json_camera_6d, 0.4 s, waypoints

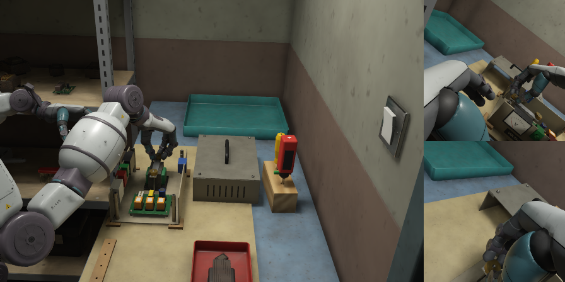R -172 41 1345, -8 85 52, 87 -20 46, 11, tips 19 41 152, 35 71 154, 11 73 154. L -412 -22 1369, 54 70 -47, -80 25 -55, 105, tips 21 5 153, 30 -121 155, 6 -121 154. Base. Camera 1549, 3 -89 -45
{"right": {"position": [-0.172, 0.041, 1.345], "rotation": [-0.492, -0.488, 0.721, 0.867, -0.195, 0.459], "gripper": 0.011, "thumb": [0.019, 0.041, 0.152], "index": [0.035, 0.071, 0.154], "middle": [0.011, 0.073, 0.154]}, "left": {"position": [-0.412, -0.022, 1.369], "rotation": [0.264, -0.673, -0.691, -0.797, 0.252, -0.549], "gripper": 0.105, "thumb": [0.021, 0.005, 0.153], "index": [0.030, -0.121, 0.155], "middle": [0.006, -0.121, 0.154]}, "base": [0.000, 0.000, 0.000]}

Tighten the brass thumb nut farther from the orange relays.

{"right": {"position": [-0.172, 0.041, 1.346], "rotation": [-0.105, -0.529, 0.842, 0.993, -0.016, 0.114], "gripper": 0.000, "thumb": [0.030, 0.078, 0.137], "index": [0.031, 0.055, 0.147], "middle": [0.007, 0.053, 0.144]}, "left": {"position": [-0.412, -0.021, 1.370], "rotation": [0.264, -0.673, -0.690, -0.797, 0.251, -0.550], "gripper": 0.105, "thumb": [0.021, 0.005, 0.153], "index": [0.030, -0.121, 0.155], "middle": [0.006, -0.121, 0.154]}, "base": [0.000, 0.000, 0.000]}
